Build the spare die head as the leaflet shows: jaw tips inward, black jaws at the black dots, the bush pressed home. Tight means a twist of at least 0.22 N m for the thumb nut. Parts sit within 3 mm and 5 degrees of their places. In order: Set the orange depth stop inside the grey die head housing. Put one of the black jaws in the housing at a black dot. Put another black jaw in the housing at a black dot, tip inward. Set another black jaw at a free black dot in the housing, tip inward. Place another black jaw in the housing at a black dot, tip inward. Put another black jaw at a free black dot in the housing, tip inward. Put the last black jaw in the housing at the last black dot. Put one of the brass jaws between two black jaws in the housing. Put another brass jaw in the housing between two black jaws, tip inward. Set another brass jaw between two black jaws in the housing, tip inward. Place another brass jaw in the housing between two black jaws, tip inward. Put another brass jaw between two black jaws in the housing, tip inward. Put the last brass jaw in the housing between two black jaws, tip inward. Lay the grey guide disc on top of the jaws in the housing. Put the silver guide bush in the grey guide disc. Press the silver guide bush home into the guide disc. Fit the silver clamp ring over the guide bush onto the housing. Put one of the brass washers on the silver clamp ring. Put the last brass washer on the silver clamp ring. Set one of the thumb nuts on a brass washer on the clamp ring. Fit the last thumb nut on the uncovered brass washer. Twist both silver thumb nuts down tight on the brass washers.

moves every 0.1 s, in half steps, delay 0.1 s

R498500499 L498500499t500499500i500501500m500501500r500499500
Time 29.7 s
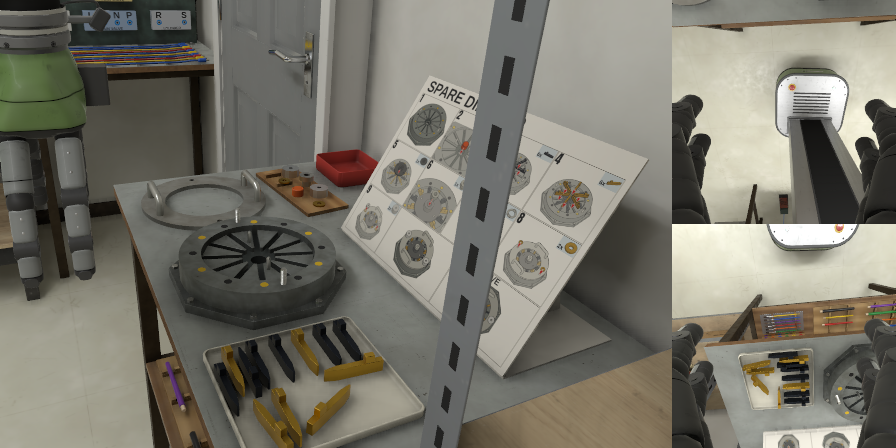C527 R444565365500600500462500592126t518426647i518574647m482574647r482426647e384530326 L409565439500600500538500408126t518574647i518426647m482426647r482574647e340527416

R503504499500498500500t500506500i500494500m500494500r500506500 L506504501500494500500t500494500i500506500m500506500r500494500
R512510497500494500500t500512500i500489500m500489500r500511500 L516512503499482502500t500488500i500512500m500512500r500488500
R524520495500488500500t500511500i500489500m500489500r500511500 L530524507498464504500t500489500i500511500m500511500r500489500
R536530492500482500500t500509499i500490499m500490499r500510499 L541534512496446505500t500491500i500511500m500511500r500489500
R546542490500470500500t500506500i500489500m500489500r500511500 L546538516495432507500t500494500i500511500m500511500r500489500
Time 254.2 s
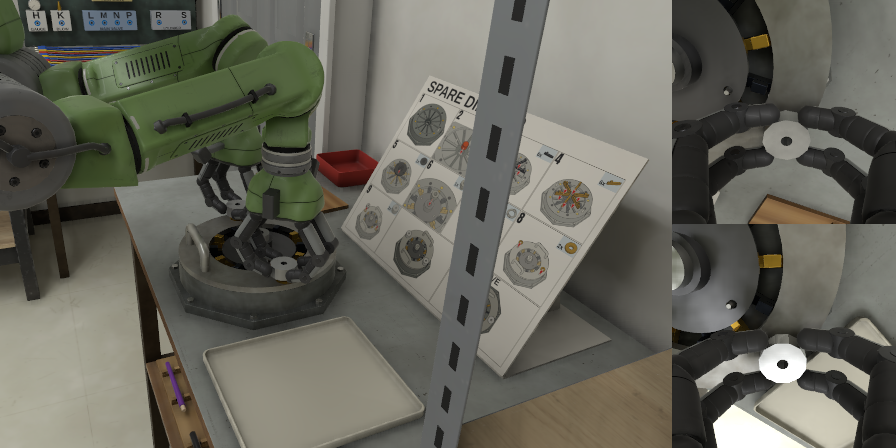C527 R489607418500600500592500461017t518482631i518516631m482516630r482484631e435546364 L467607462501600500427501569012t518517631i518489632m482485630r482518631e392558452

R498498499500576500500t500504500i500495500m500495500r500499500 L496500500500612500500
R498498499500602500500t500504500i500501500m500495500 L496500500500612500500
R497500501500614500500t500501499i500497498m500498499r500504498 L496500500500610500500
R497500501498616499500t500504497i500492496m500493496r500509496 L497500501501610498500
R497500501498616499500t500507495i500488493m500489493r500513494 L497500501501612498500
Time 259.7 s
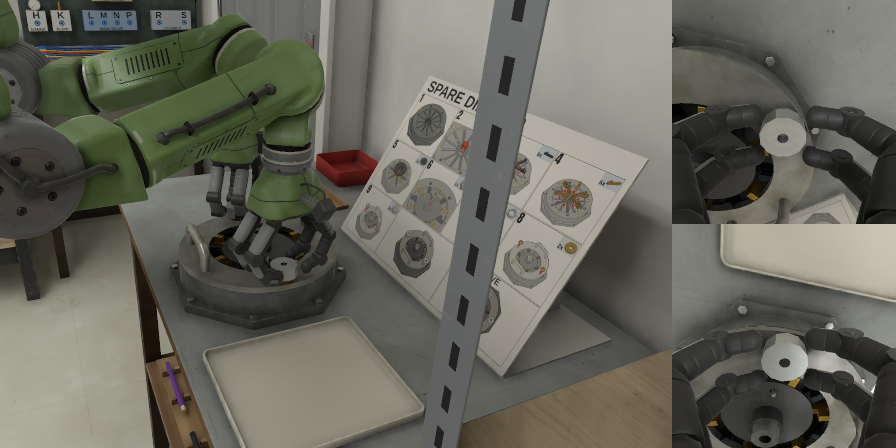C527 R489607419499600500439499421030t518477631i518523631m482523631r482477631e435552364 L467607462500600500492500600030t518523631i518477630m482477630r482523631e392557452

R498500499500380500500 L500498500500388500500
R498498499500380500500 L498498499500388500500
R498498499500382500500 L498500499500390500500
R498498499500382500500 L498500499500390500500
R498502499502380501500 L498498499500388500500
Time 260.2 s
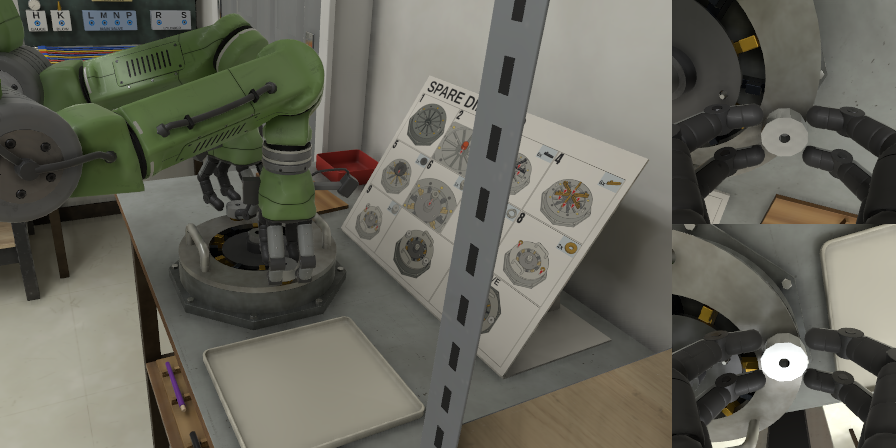C527 R489607419500600499554499416030t518477631i518523631m482523631r482477631e435548364 L467607462500600500406500533030t518523631i518477630m482477630r482523631e392558452

R499504497502380501500 L498498499500388500500
R498502499500382500500 L498502499500390500500
R498498499501390498500 L498504499501390498500
R498498499501430498500 L498502499501388498500
R498500499500474500500 L496500498500396500500
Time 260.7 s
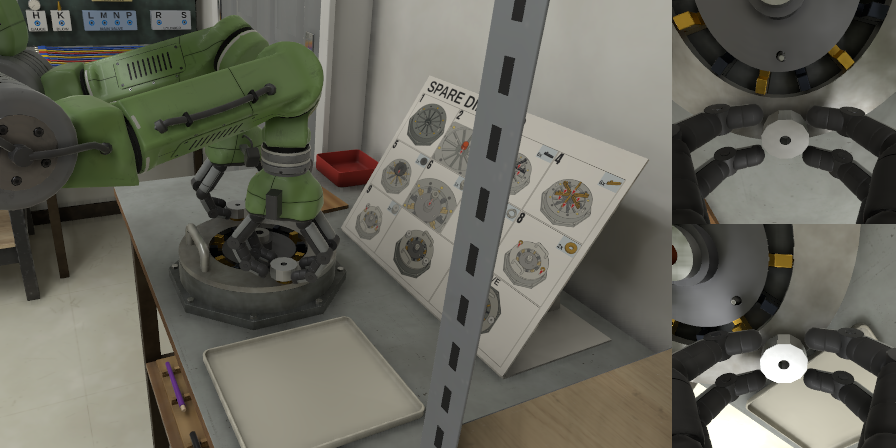C527 R489607419501600500599499486030t518477631i518523631m482523631r482477631e435545364 L467607462500600500418500443030t518523631i518477630m482477630r482523631e392559452

L498498499500436500500
L498498499500478500500
L498500499
L498500499500500500500
hold
Rt500504500i500497500m500497500r500503500 Lt500498500i500503500m500503500r500497500
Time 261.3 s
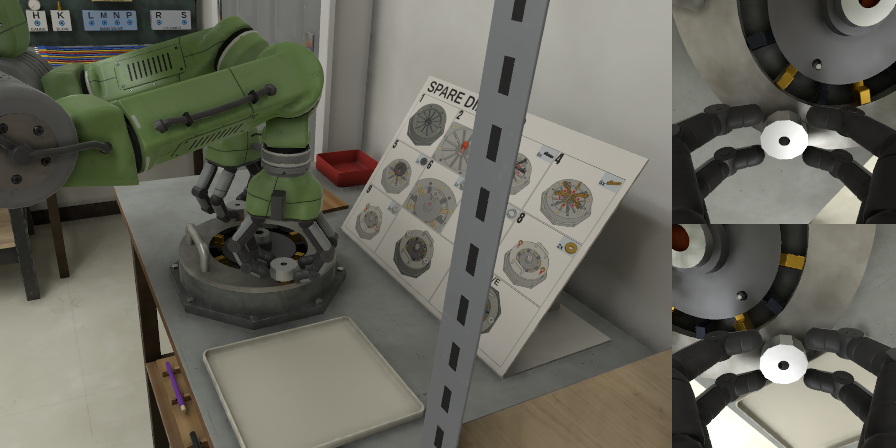C527 R489607419500600499599500488030t518477631i518523631m482523631r482477631e435545364 L467607462500600500437500422030t518523631i518477630m482477630r482523631e392560452

R498498499502504501500t500506500i500495500m500495500r500505500 L498498499500502500500t500495500i500505500m500505500r500495500
R498498499502506501500i500495500m500495500r500505500 L498498499500504500500i500505500m500505500r500495500
R498498499500506500500t500503500i500495500m500495500r500505500 L498500499500506500500t500497500i500505500m500505500r500495500
R498498499500510500500t500502500i500495500m500495500r500505500 L498500499501512498500t500497500i500505500m500505500r500495500
R498500499500526500500t500502500i500495500m500495500r500505500 L498498499499528497500i500505500m500505500r500495500
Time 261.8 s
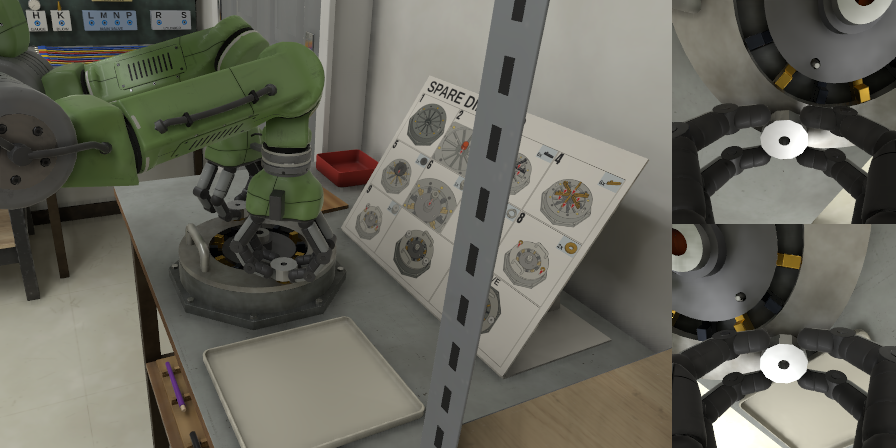C527 R489607419500600500598500480017t518483631i518516631m482517631r482484631e435545364 L467607462500600500431500427017t518517631i518485630m482484631r482516631e392559452

R498500499500548500500t500498500i500495500m500500499r500505500 L498498499500548500500t500497500i500505500m500505500r500495500
R498500499501580498500i500494499m500500499r500506499 L498500499500576500500t500496500i500500499m500499500r500500499
R498500499501606498500i500494499r500506499 L498500499500598500500t500499499i500500499r500500499
R498500499500616500500i500493499 L498500499500608500500t500498498i500506497m500506497r500494497
R498500499500618500500r500507499 L498500499500612500500t500496497i500512495m500512495r500489495
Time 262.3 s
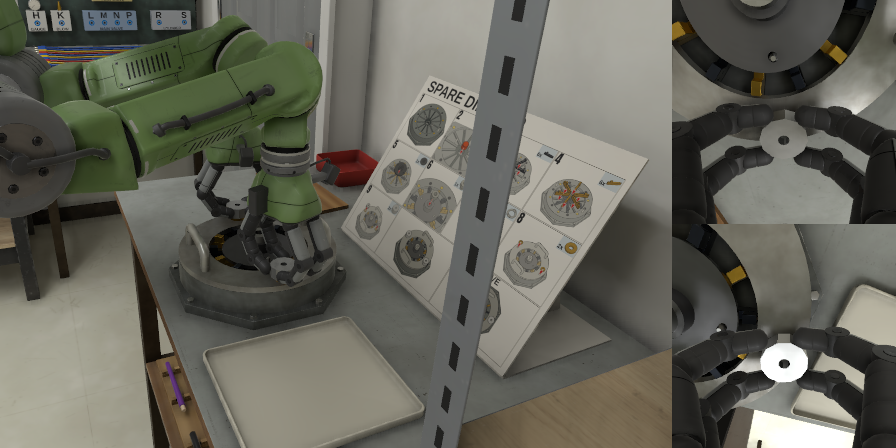C527 R489607419500600500548500412017t518481631i518514633m482517631r482485632e435548364 L467607462500600500400500501014t518515630i518485631m482485631r482516631e392559452

R498502499500618500500i500492498 L498500499500612500500t500494496i500515493m500515493r500486493
R498502499500618500500i500492498r500508498 L498500499500610500500t500493496
R498502499500620500500r500508498 L497500501500610500500r500485492
R498504499500620500500 L497500501500612500500e502502501
R498504499499620502500i500491497r500509497 L497500501500612500500
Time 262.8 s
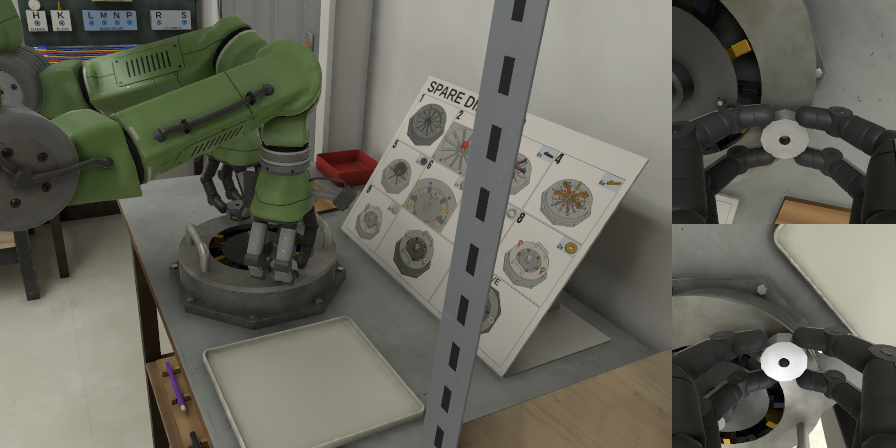C527 R489607419501600500442501419017t518481631i518514633m482517631r482485633e435551364 L467607462500600500451500587014t518515631i518485631m482486631r482516631e392558452

R498504499499620502500 L497500501500612500500
R498504499498618499500i500491497r500509497 L497500501500610500500
R498504499498618499500 L499500502500612500500
R498504499500620500500r500504497 L499500502502612501500
R498504499500620500500 L500500500501612498500
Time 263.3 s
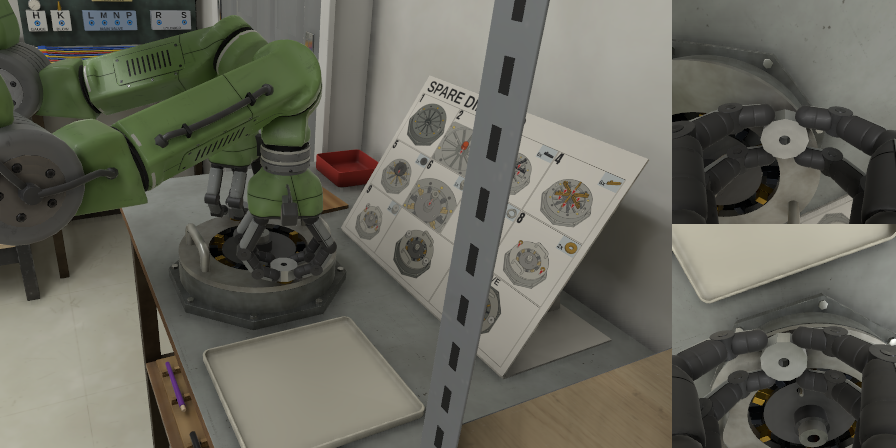C527 R489607419500600500400501506017t518481631i518514634m482517631r482485633e435554364 L467607462500600500541500591014t518515631i518485631m482486631r482516631e392557452

R500504500499620502500i500491497 L500500500500612500500
R501504498500620500500i500491497r500504498 L500500500500610500500
R501504498500618500500t500505498i500492495m500496498r500508495 L500500500500610500500
R501504498500618500500t500508497i500487492m500491496r500513493 L500500500500612500500
R501502498500620500500t500510495i500483489m500488493r500517490 L500500500501612498500
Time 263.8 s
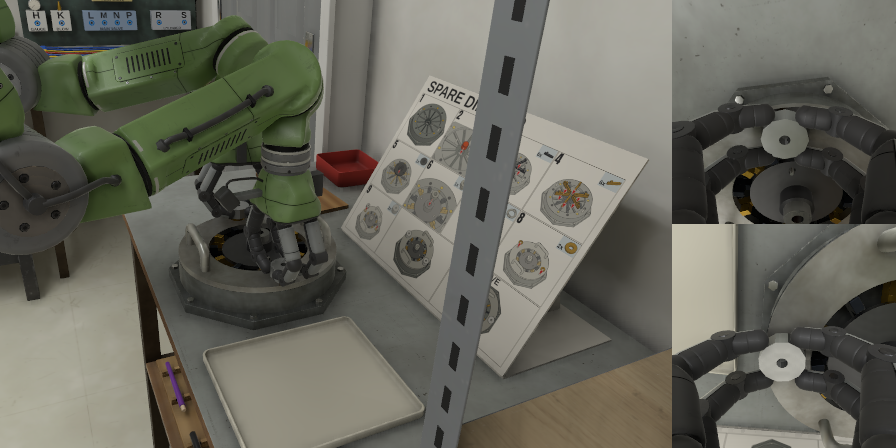C527 R489607419500600500461500592014t518483630i518513633m482515630r482484632e436556365 L467607462499600500600501510014t518515631i518485631m482486631r482516631e392555452

R499502497500620500500t500508496m500489495 L500500500501612498500
R499502497500620500500 L500500500500612500500
R499502497500620500500t500508496 L500500500500612500500
R499502497500620500500 L500500500500612500500
R497502497500618500500 L498500499500610500500
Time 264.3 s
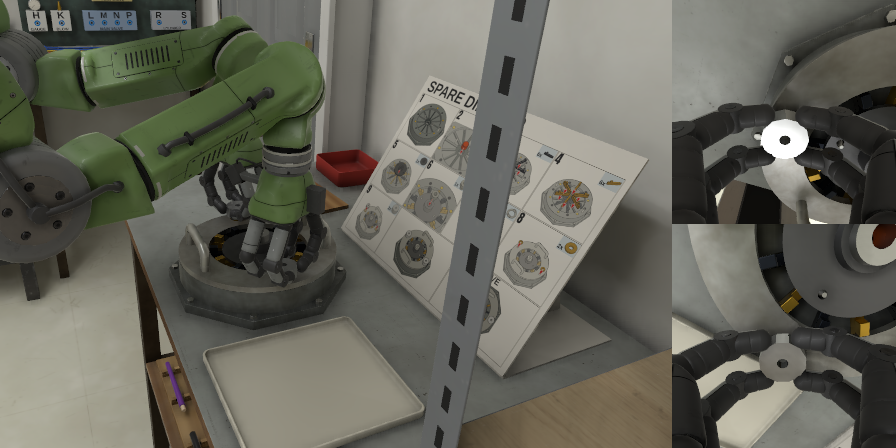C527 R489607419500600500567500574013t518484630i518513633m482515630r482484632e436558365 L467607463500600500558500418014t518515631i518485631m482486631r482516631e391553452

R497502497500618500500 L499500497500610500500
R496502498500612500500e499502497 L499500497500612500500e498498499
R496502498500570500500 L498500499498612499500
R496502498500526500500 L498500499498604499500
L498500499500564500500
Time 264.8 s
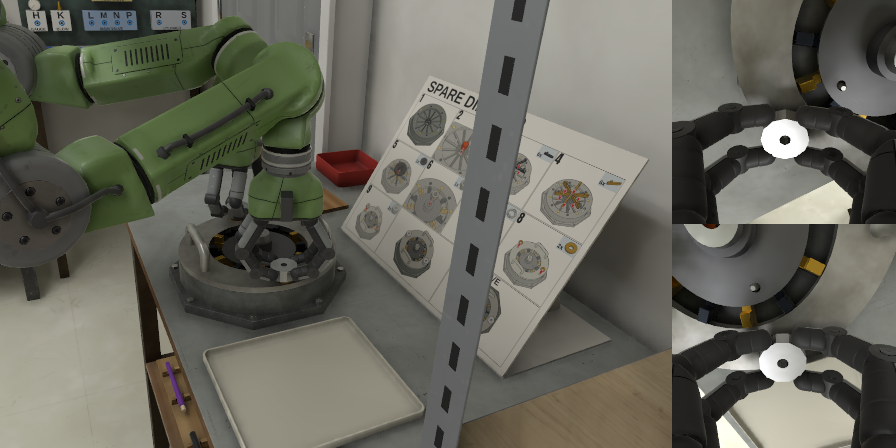C527 R489607419500600501600500508013t518484630i518513633m482515630r482484632e436559365 L467607463500600500461500408014t518516631i518485631m482486631r482516631e391551452

L498500499500524500500
Lt500494496i500512493m500512493r500487494
Lt500496497i500510494m500510494r500489495
R498498499500500500500
hold
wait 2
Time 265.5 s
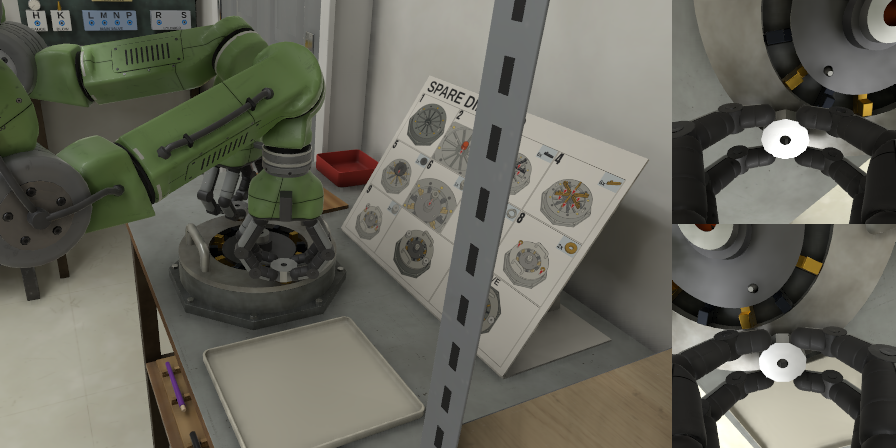C527 R489607419500600501600500507013t518484630i518513633m482515630r482484632e436559365 L467607463500600500451500413014t518516630i518486631m482486631r482516631e391551452

R498500499500496500500m500488494r500517491 L496500498500498500500t500496498i500508496m500508495r500491496
R496502498498494499500t500506497i500487492m500492496r500513493 L496500498500494500500t500498499i500504498m500504498r500496498
R496502498498492499500t500499499i500498496m500500499r500503496 L496500498500492500500t500501500i500499500m500499500r500501500
R496502498499488502500t500494500i500508498m500507501r500495498 L496500498500490500500
R496498498499472502500t500493501i500510498m500508501r500493499 L496498498500474500500t500503500i500498500m500498500r500502500
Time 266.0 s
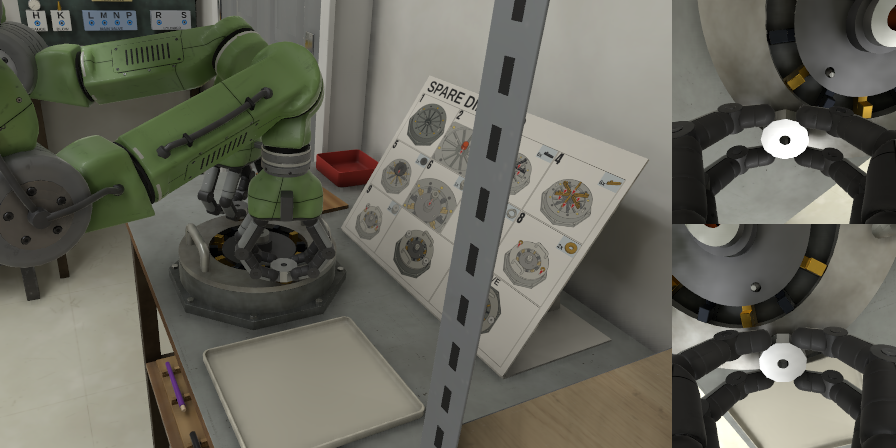C527 R489608419500600500599500513017t518482630i518515631m482516629r482484630e436559365 L467607462500600500456500410016t518516630i518485631m482485631r482517631e391551452

R498494499500452500500t500494501i500510499m500508501r500492500 L498496499500452500500t500503500i500497500m500497500r500503500
R498496499501420498500i500506500m500504500 L498496499500424500500t500505500i500494500m500495500r500505500
R498498499500394500500t500499500i500501500m500501500r500499500 L498498499500400500500t500505500i500493500m500493500r500505500
R500498500500384500500 L500498500503390499500
R500500500500382500500t500501500 L500498500502390501500
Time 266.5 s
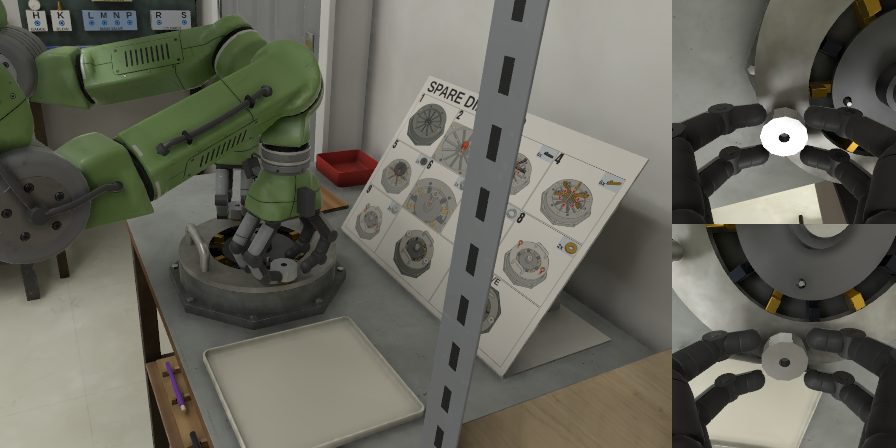C527 R489607418500600500561500579031t518476631i518524630m482523630r482477631e436558365 L467607463500600500529500404029t518523631i518478631m482478631r482522631e391552452

R498500499500380500500 L499500497500388500500
R498500499500380500500 L498500499500388500500
R498498499500382500500 L498498499500388500500m500500499
R498498499500382500500 L498498499500388500500
R498498499500380500500 L498500499500390500500
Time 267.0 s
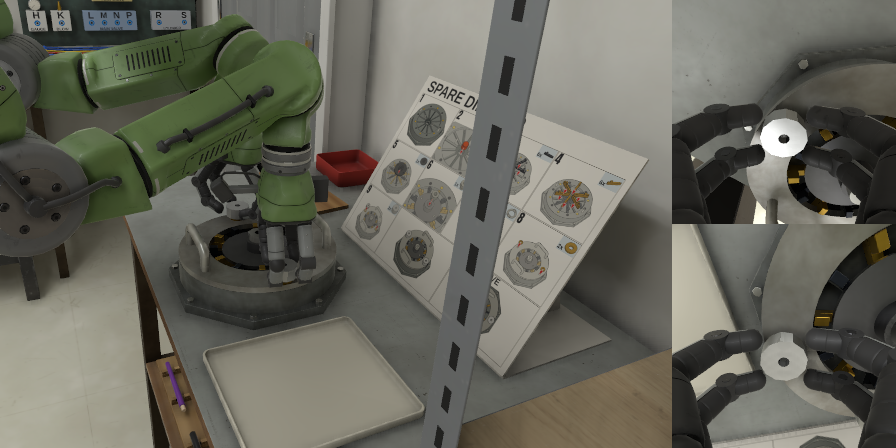C527 R489607419500600500455500589030t518477631i518523630m482523630r482477631e435556364 L467607462500600500598500478031t518524631i518476631m482477631r482523631e392555452

R498500499500380500500 L498498499500390500500
R498500499500382500500 L498498499500388500500
R498498499500382500500 L498500499502388501500
R498498499500380500500 L498500499502388501500
R498498499503380499500 L498500499500390500500
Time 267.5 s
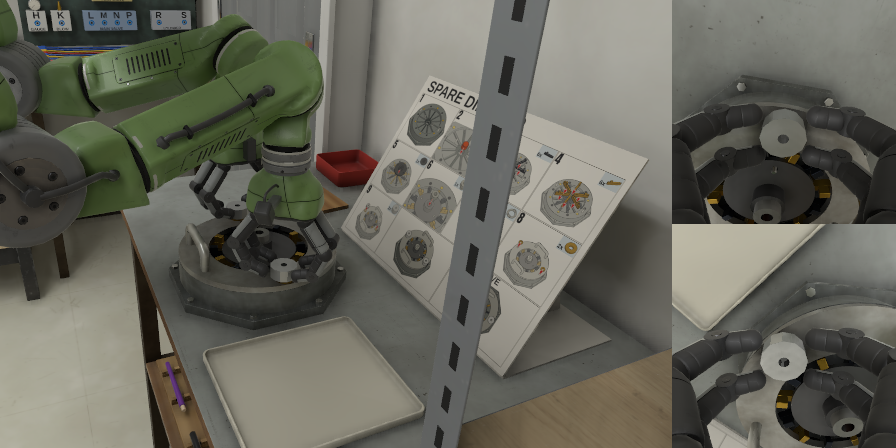C527 R489607419500600500400500498030t518477631i518523630m482523630r482477631e435554364 L467607462500600500568500573031t518523631i518476631m482477630r482523631e392557452

R498500499502380501500 L499498497500388500500
R498500499500380500500 L498498499500388500500
R498498499501382498500 L498500499500390500500
R496498498501382498500 L498500499500388500500
R498498499500380500500 L498498499500388500500
